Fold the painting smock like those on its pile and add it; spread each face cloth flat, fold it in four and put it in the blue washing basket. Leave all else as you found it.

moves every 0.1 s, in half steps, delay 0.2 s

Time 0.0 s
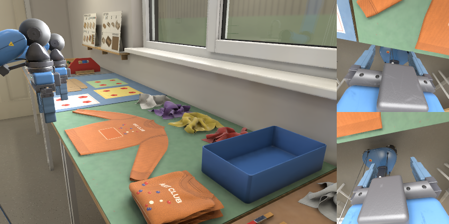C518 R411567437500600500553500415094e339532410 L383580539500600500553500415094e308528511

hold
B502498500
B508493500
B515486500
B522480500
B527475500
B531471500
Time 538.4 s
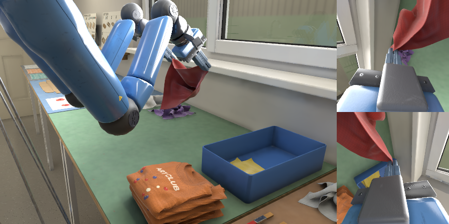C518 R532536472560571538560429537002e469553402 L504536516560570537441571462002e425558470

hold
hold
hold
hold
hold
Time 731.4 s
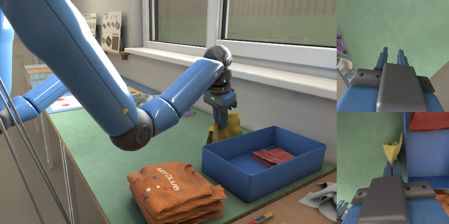C518 R542581451515595526554514417007e478557387 L439595501529594517420534451030e373567433

R517504470503500505500
R517504470504500503500
R515504470502498502500
R515502468502498502500
R515502468502500502500
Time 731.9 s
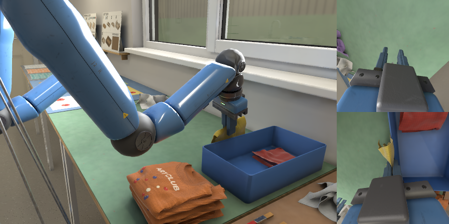C518 R547582442512595529554518418007e479557383 L439595501529594517420534451030e373567433

R515504470501500504500
R515506470
R515510470500500502500
R515514468
R512516472500500502500
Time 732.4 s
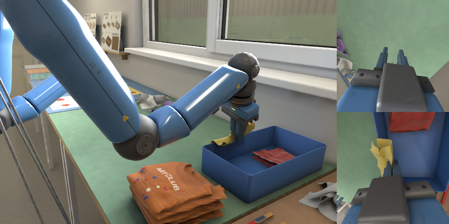C518 R551583434509595530554521418007e481558379 L439595500529594517420534451030e373567433

R509514479
R504508488
R501502496
hold
hold
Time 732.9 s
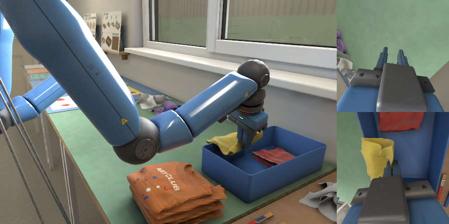C518 R554587427508595530554521418007e482558376 L439595500529594517420534451030e373567433

hold
hold
R500498502
hold
hold
hold
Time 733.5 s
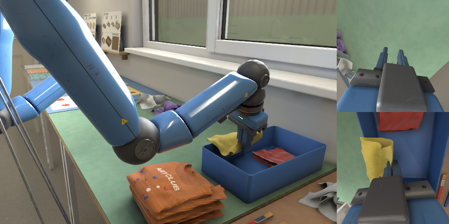C518 R554587428508595530554521418007e482558377 L439595500529594517420534451030e373567433

R500490502498500498500
R497478504499500496500
R495462507499502494500
R492452511499502492500
R489446517498502488500
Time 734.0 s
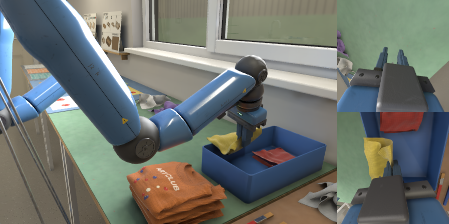C518 R554583428510595529554519418007e482558377 L439595500529594517420534451030e373567433

R487444518496502487500
R485448518498502488500
R485456520498502488500
R485464522498502490500
R482470526498502490500
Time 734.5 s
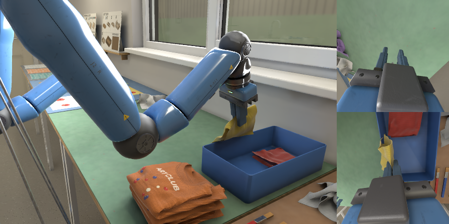C518 R550569433522594527554511416007e481557381 L439595501529594517420534451030e373567433

R475476529496502489500
R471480532496502489500
R469484534497502491500
R466488535
R464496535498500498500
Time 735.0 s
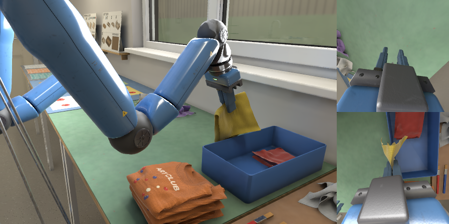C518 R544562441532592523553503415007e478557386 L439595500529594517420534451030e373567433

R462502535
R458504536
R456506538498500500500
R454508537
R452510537
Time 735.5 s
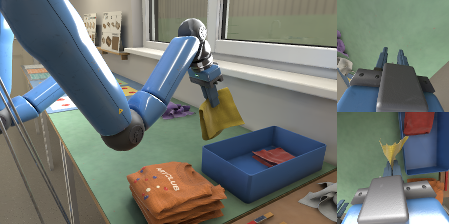C518 R533562451534592522553501415007e473557390 L439595500529594517420534451030e373567433

R452512537
R452512535
R452510533
R455510532
R457512532
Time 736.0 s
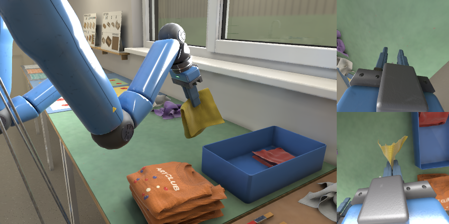C518 R520565461534592521553500415007e467558394 L439595500529594517420534451030e373567433

R457514530
R457514530498500502500
R457514530497500504500
R457514530497500504500
R459516528497500504500
